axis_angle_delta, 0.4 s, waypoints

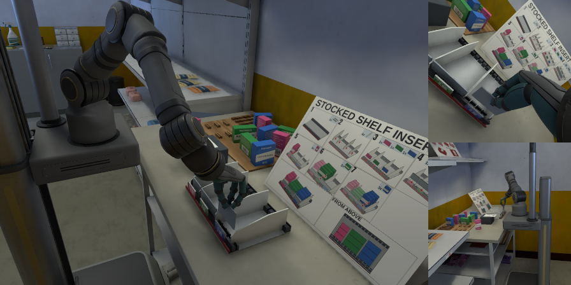R 297 -430 100, 0 0 -100, 100 0 0, 0, tips 13 33 105, 18 45 106, 3 46 105. Base. Camera 45 -867 495, 39 81 -44, 90 -43 3

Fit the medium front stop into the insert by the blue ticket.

position: -0.2 0.4 -0.6; rotation: -0.71 -0.67 -0.24 4.5; thumb: 0.0 0.7 -0.2; index: 0.0 -0.4 -0.1; middle: 0.0 -0.2 -0.1
base: 0.0 0.0 0.0
